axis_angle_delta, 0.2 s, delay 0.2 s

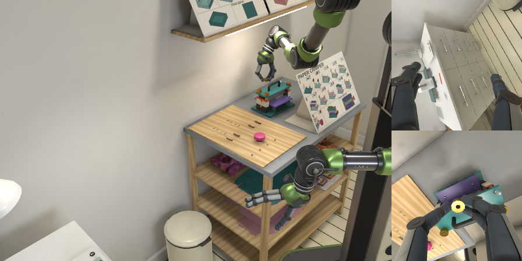R 158 -769 161, -4 1 -100, -98 -22 4, 17, tips 0 -17 145, 12 17 146, -12 17 147. L 416 191 139, 76 -7 -65, -64 6 -76, 126, tips 0 75 145, 12 -74 147, -12 -74 147. Base. Camera 677 1037 996, -6 -85 -52, -99 10 -6

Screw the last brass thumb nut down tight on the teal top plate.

right position: -8.4 -2.4 0.1; rotation: -0.11 0.05 0.99 7.2; gripper: 0.2; thumb: 0.0 0.7 -0.3; index: 0.0 -0.5 -0.1; middle: 0.0 -0.6 -0.2
left position: 0.0 0.0 0.0; index: 0.0 0.0 0.0; middle: 0.0 0.0 0.0
base: 0.0 0.0 0.0
